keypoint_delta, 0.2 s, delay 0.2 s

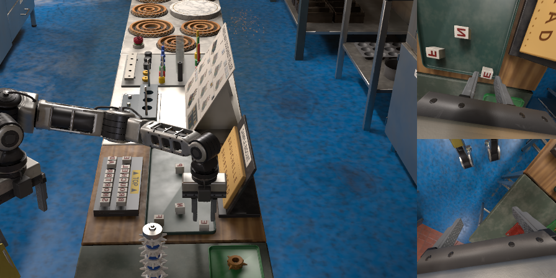R -385 790 1002, 0 100 0, 62 0 78, 110. L 3 969 1249, 0 100 0, 100 0 1, 35. Base. Camera 1020, 1 51 86, 100 -2 0

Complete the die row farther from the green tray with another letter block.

L500504501502501499502501499 B500500500
